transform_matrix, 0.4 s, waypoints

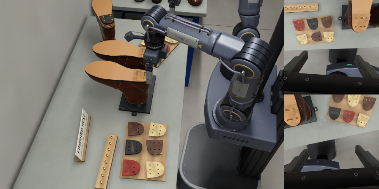R 399 -198 364, 0 0 -100, 0 -100 0, 110. L 391 215 388, 0 0 -100, 0 -100 0, 110. Base. Camera 211 971 1189, 18 -61 -77, -96 -27 -1
right matrix: 1.000 -0.001 -0.002 0.399 -0.001 -1.000 0.000 -0.198 -0.002 0.000 -1.000 0.364; gripper: 0.110
left matrix: 1.000 0.000 -0.002 0.391 0.000 -1.000 0.000 0.215 -0.002 0.000 -1.000 0.388; gripper: 0.110
base: 0.000 0.000 0.000

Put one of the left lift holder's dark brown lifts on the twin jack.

right matrix: 1.000 -0.001 -0.001 0.399 -0.001 -1.000 0.000 -0.198 -0.001 0.000 -1.000 0.364
left matrix: 0.993 0.121 -0.002 0.425 0.121 -0.993 0.002 0.234 -0.001 -0.002 -1.000 0.254; gripper: 0.082
